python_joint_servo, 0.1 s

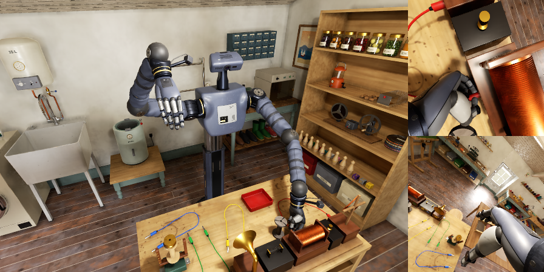R joints 130 58 -78 80 -91 105 -158, 491 -386 1500, 1 0 -100, 100 0 1, 96, tips 15 -12 123, 21 106 124, 4 106 125, -13 107 122, -28 104 102. L joints 63 11 -84 42 71 -53 139, 697 63 891, 36 -70 -61, 3 -65 76, 0, tips 14 -36 104, 18 -58 108, 7 -45 63, -10 -43 56, -22 -42 51. Torso joints 832. Base. Camera 1133 -510 1798, -82 28 -50, 35 94 -4
right.servo_j([2.271, 1.016, -1.362, 1.402, -1.586, 1.827, -2.754])
right.gripper.move(0.096)
right.move_thumb(0.015, -0.012, 0.123)
right.move_index(0.021, 0.106, 0.124)
right.move_middle(0.004, 0.106, 0.125)
right.move_ring(-0.013, 0.107, 0.122)
right.move_little(-0.028, 0.104, 0.102)
left.servo_j([1.105, 0.197, -1.461, 0.740, 1.241, -0.921, 2.422])
left.gripper.move(0.000)
left.move_thumb(0.014, -0.036, 0.104)
left.move_index(0.018, -0.058, 0.108)
left.move_middle(0.007, -0.045, 0.063)
left.move_ring(-0.010, -0.043, 0.056)
left.move_little(-0.022, -0.042, 0.051)
torso.move(0.832)
base.move(0.000, 0.000, 0.000)

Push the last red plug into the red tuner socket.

right.servo_j([2.262, 1.005, -1.367, 1.384, -1.591, 1.818, -2.762])
left.servo_j([1.113, 0.147, -1.440, 0.627, 1.271, -0.908, 2.340])
left.move_thumb(0.021, -0.059, 0.089)
left.move_index(0.024, -0.033, 0.090)
left.move_ring(-0.011, -0.044, 0.055)
left.move_little(-0.021, -0.041, 0.051)
